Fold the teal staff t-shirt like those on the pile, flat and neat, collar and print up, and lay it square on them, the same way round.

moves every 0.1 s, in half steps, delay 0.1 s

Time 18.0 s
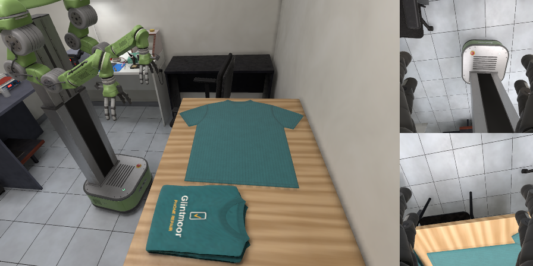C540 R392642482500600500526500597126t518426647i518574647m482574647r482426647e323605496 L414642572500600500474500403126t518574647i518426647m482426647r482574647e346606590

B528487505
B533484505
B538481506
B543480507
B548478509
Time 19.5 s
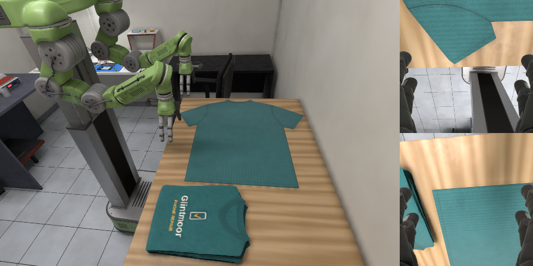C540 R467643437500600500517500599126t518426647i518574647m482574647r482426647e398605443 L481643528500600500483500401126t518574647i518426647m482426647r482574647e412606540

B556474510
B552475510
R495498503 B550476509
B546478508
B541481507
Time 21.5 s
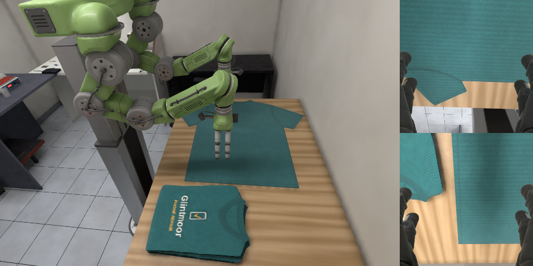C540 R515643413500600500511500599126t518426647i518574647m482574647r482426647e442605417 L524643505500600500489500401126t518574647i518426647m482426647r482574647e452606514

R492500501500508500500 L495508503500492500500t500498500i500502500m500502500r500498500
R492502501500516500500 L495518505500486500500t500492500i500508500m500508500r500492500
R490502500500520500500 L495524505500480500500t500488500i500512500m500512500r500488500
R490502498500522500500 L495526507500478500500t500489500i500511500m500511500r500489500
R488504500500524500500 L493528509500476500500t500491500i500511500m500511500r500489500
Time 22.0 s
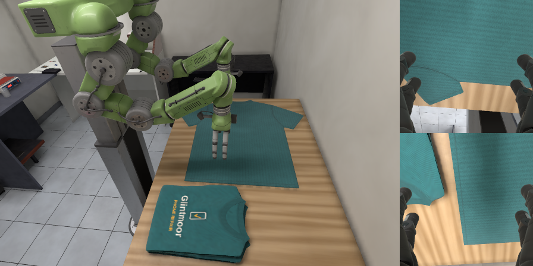C540 R514643413500600500522500597126t518426647i518574647m482574647r482426647e441607417 L523646506500600500500500400113t518564647i518436647m482436647r482564647e451610514

R486502500500526500500 L491528509500474500500t500494500i500511500m500511500r500489500e488520502
R484502500500530500500 L488530510500472498500t500496500i500511500m500511500r500489500e484512502
R484502500500532500500 L486532512500470498500t500495500i500511500m500511500r500489500
R482504501500532500500 L486532514500466500500t500493500i500511500m500511500r500489500
R482504501500534500500 L488532514500464500500t500492500i500511500m500511500r500489500
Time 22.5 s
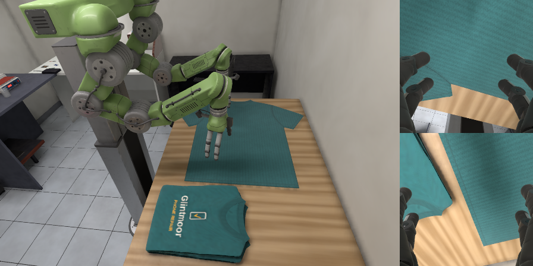C540 R510644413500600500548500588126t518426647i518574647m482574647r482426647e438609417 L521655509500600500526500403088t518555647i518451647m482451647r482549647e447615515

R484506500500536500500 L485532516500464500500t500492500i500512500m500512500r500488500
R484504500500538500500 L483532518500464500500t500492500i500512500m500512500r500488500
R482504499500538500500 L481530519500464500500t500491500i500510500m500510500r500490500
R480504501500538500500 L479528521500464500500t500491500i500505500m500505500r500495500
R480506501500538500500 L476526523502462500500t500490500i500503500m500503500r500497500
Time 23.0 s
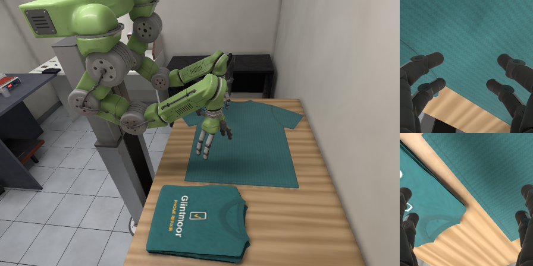C540 R506645413500600500575500567126t518426647i518574647m482574647r482426647e434611417 L517664513500600500557500418059t518542647i518467647m482467647r482533647e442622516

R482504499500538500500 L476524523502462500500t500498499i500505499m500505499r500495499
R482504499500538500500 L476522523500462500500t500488498i500520495m500520495r500480495
R482504499500536500500 L476518525500464500500t500496500i500501500m500501500r500499500
R482506501500536500500 L476516525500464500500t500491499i500508498m500508498r500492498
R482506499500536500500 L474516524500466500500t500500501i500490502m500490502r500510502
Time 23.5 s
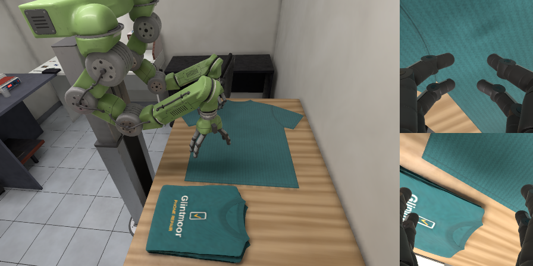C540 R501647413500600500593500537126t518426647i518574647m482574647r482426647e429613418 L511669520500600500582500442036t518530646i518478645m482478645r482522645e436626515

R484504500500534500500 L474514524502468500500
R484504500500532500500 L474510524502468500500t500502501
R486504500500530500500 L476508525500470500500
R486502500500528500500 L476506523500472500500
R486502500500526500500 L479506521500476500500
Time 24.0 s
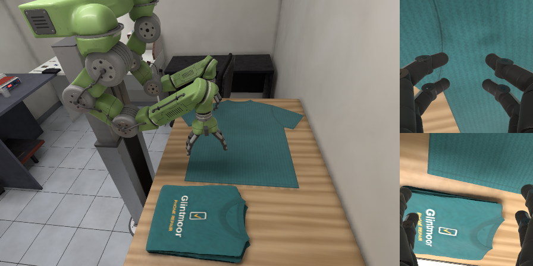C540 R498648413500600500600500507126t518426647i518574647m482574647r482426647e426614418 L505673526500600500595500469044t518530647i518470646m482470646r482530646e430628514

R488504500500522500500 L479504519502478500500
R490504500500520500500 L481504517502480500500
R492502501500518500500 L483502516500482500500
hold
hold
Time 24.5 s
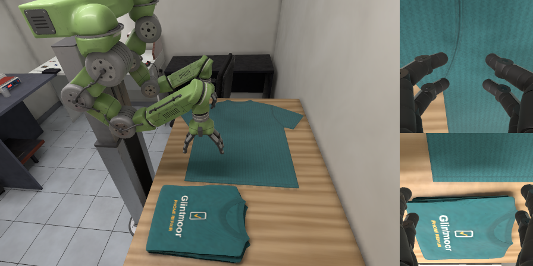C540 R495649413500600500599500488126t518426647i518574647m482574647r482426647e424615418 L500674531500600500599500487044t518530647i518470646m482470646r482530646e427628512

L498500500
hold
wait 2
R496498499
L500500500500498500500
hold
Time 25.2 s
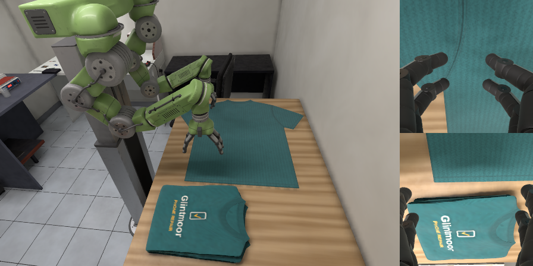C540 R495649413500600500599500488126t518426647i518574647m482574647r482426647e423614418 L500674531500600500599500488044t518530647i518470646m482470646r482530646e427628512

hold
hold
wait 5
B497500500
B485500500
B470500500
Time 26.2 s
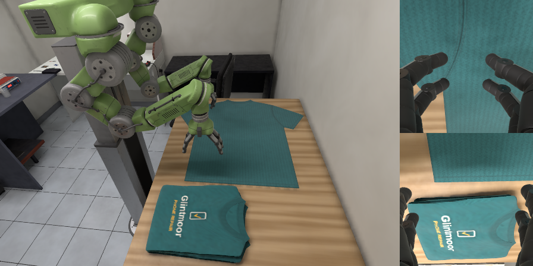C540 R494649413500600500599500488126t518426647i518574647m482574647r482426647e421614418 L499674531499600500599501488044t518530647i518470646m482470646r482530646e425628513

B459500501
B457500501
B462500501
B476500500
hold
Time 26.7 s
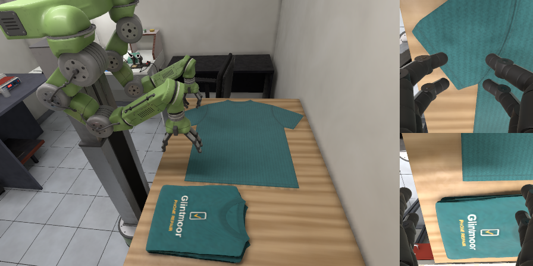C540 R470648416502600500599498488126t518426647i518574647m482574647r482426647e402614420 L475673534501600500599499488044t518530647i518470646m482470646r482530646e405628515

hold
hold
hold
hold
hold
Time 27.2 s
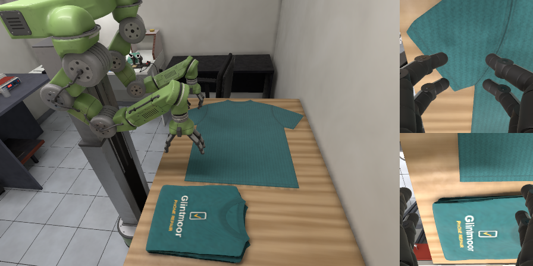C540 R476649416500600500599500488126t518426647i518574647m482574647r482426647e403614420 L480674533499600500599501488044t518530647i518470646m482470646r482530646e406628515

hold
hold
hold
hold
R506508499t500505500i500495500m500495500r500505500 L502502502
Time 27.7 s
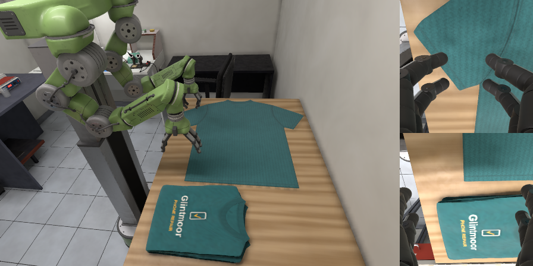C540 R474649416500600500599500488126t518426647i518574647m482574647r482426647e402614420 L478674533500600500599500488044t518530647i518470646m482470646r482530646e406628515

R502512500t500511500i500490500m500490500r500510500 L493500503
R494498499t500512500i500489500m500489500r500511500 L496498499
Rt500510500i500489500m500489500r500511500
Rt500507500i500489500m500489500r500511500
Rt500505500i500489500m500489500r500511500
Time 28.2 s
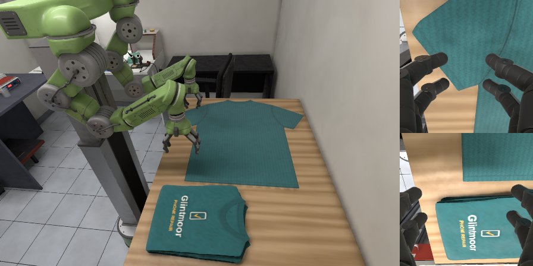C540 R474649416500600500599500488102t518441647i518559647m482559647r482441647e402615420 L478674534500600500599500488044t518530647i518470646m482470646r482530646e406628515

R502500500t500505500i500489500m500489500r500511500
Rt500506500i500489500m500489500r500511500
Rt500507500i500489500m500489500r500511500
Rt500508500i500489500m500489500r500511500
Rt500508500i500489500m500489500r500511500
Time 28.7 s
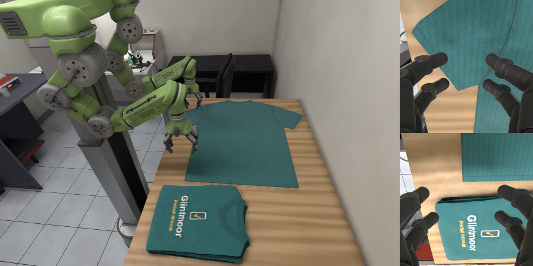C540 R474649416500600500599500488076t518450647i518542647m482542647r482458647e402615420 L479674534500600500599500488044t518530647i518470646m482470646r482530646e406628515

Rt500509500i500488500m500488500r500512500
Rt500509500i500495500m500495500r500505500
Rt500509500i500494500m500494500r500506500
Rt500511500
Rt500505499i500490498m500490498r500510498
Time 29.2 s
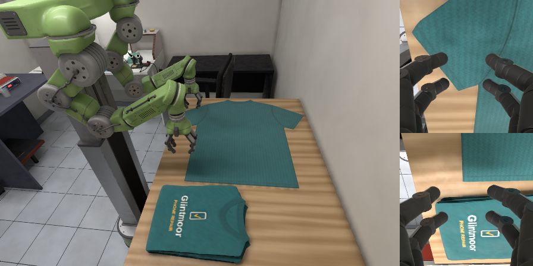C540 R474649416500600500599500488051t518464647i518532647m482532647r482468647e402615420 L478674534500600500599500488044t518530647i518470646m482470646r482530646e406628515

Rt500501500i500499500m500499500r500501500
Rt500503499i500497499m500497499r500503499
Rt500503500i500503500m500503500r500497500e500498500 Le502512500
hold
hold
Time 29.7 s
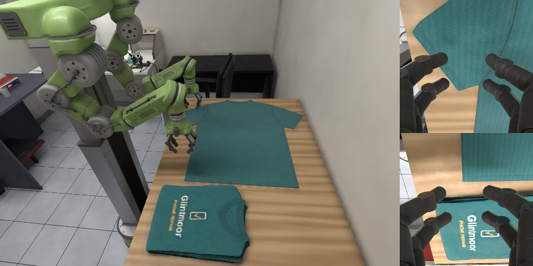C540 R474649416500600500599500488044t518469646i518529646m482529646r482471646e402615420 L478674534500600500599500488044t518530647i518470646m482470646r482530646e406630515

hold
hold
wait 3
R502508500 L495502503
R504516501 L493506505
R506522501e502512500 L491508505
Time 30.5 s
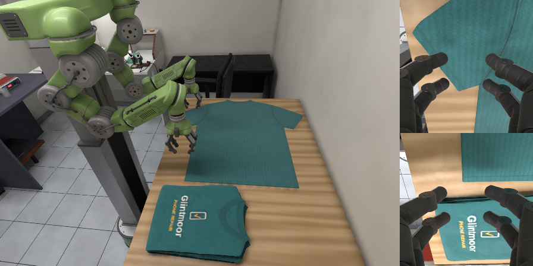C540 R475652416500600500599500488044t518470646i518530646m482530646r482470646e403616420 L478675534500600500599500488044t518530647i518470646m482470646r482530646e406630515

R506526501e502510500 L489508504
R506530501e502514500 L487508506e494502497
R498500500 L498500500
hold
hold
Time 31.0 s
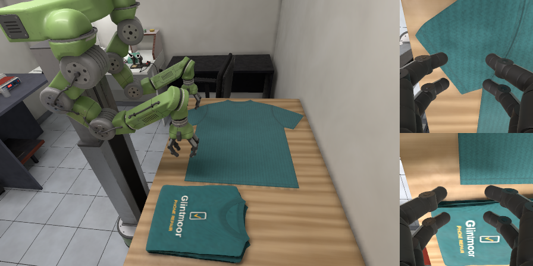C540 R475654416500600500599500488044t518470646i518530646m482530646r482470646e403617420 L477676535500600500599500488044t518530647i518470646m482470646r482530646e405630514

hold
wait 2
R500498498 L500498498 B500501500
R501498492 L501498492 B499503500
R504500486 L504500486 B497506500
R505500483 L505500483 B495509500
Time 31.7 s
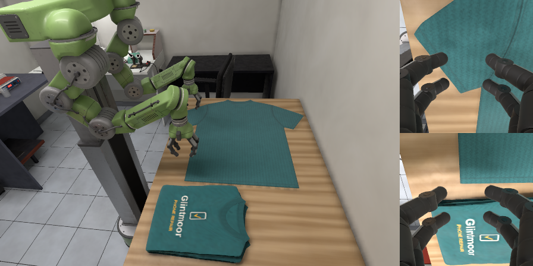C540 R476654415500600500599500488044t518470646i518530646m482530646r482470646e403617422 L477676534500600500599500488044t518530647i518470646m482470646r482530646e404630516

R505498481 L505500481 B495511500
R505496479 L505500479 B494512500
R508498477 L508500477 B494513500
R508500475 L510498475 B494512500
R506500477 L508498477 B495511500
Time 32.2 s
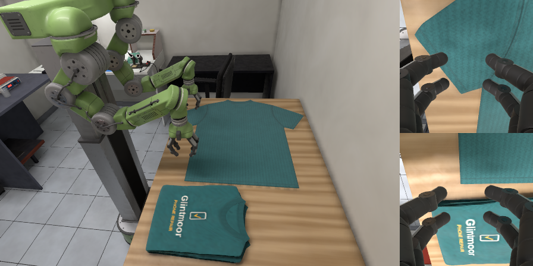C540 R475654416500600500599500488044t518470646i518530646m482530646r482470646e404616428 L477676535500600500599500488044t518530647i518470646m482470646r482530646e403631524

R505500481 L505500481 B496509500
R504500484 L502500484 B497507500
hold
L501498496
R499500496
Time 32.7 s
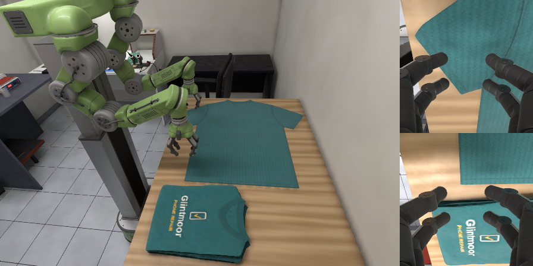C540 R475654416500600500599500488044t518470646i518530646m482530646r482470646e404616431 L477676535500600500599500488044t518530647i518470646m482470646r482530646e402631528

R499500496
hold
hold
hold
R500506502 L495502503
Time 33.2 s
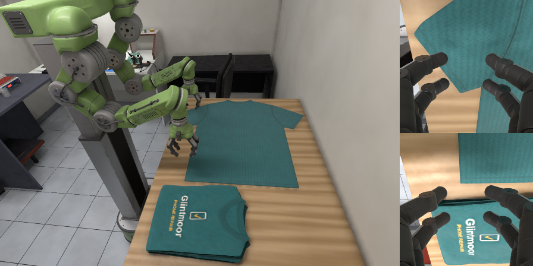C540 R475654415500600500599500488044t518470646i518530646m482530646r482470646e404616431 L477676534500600500599500488044t518530647i518470646m482470646r482530646e403631528

R502514500 L493506503
R504520501e500506500 L491508505
R506522501e500504500 L489508506
R506526503 L487508506
R506530503 L487510508
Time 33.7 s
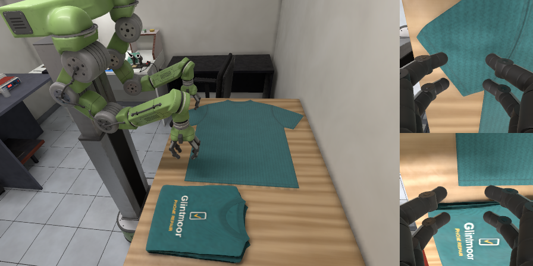C540 R477659416500600500599500488044t518470646i518530646m482530646r482470646e405619431 L475678536500600500599500488044t518530647i518470646m482470646r482530646e400632527

R506534503 L487512508
R498500500 L498500500
R496482499
hold
hold
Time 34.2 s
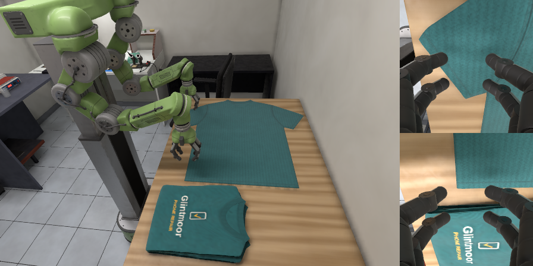C540 R477661416500600500599500488044t518470646i518530646m482530646r482470646e405620431 L474678536500600500599500488044t518530647i518470646m482470646r482530646e400632527

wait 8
B496500500
B485500500
B472500500
B466500500
L486494502 B473500500
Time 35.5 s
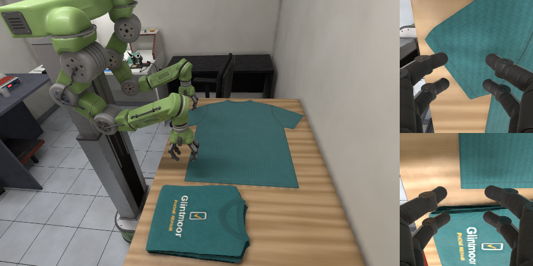C540 R471662417500600500599500488044t518470646i518530646m482530646r482470646e395620432 L468679537499600500599501488044t518530647i518470646m482470646r482530646e389632528

B487500500
hold
hold
hold
hold
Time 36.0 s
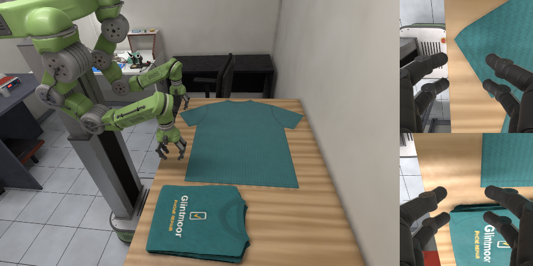C540 R465661417500600500599500488044t518470646i518530646m482530646r482470646e393620432 L462678538500600500599500488044t518530647i518470646m482470646r482530646e387632529

hold
hold
hold
hold
hold
